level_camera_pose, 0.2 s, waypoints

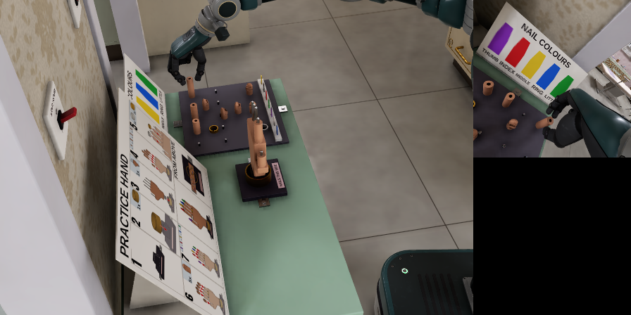R -172 843 1191, -1 100 0, -99 0 -15, 23, tips 15 28 125, 24 66 126, 6 66 125, -10 40 66, -22 40 59. Base. Camera 905, -4 69 72, 100 6 0
R457711548499600500401500485023t500500500i500500500m500500500r500500500l500500500 B500500500

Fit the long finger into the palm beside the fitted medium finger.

R457712548499600500401499485024l500500499
